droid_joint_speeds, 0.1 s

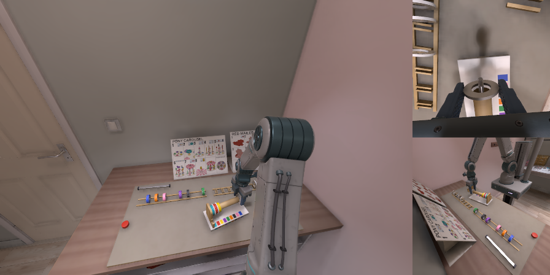R joints 23 24 7 123 -5 33 -115, 449 -125 88, -1 0 -100, -98 -22 1, 51. Torso joints 542. Base. Camera 13 134 739, 85 -16 -50, -18 -98 0

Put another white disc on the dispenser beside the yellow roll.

[-0.22, -0.09, 0.03, 0.19, -0.01, -0.09, 0.27, 0.57, 0.000, 0.000, 0.000, 0.00]
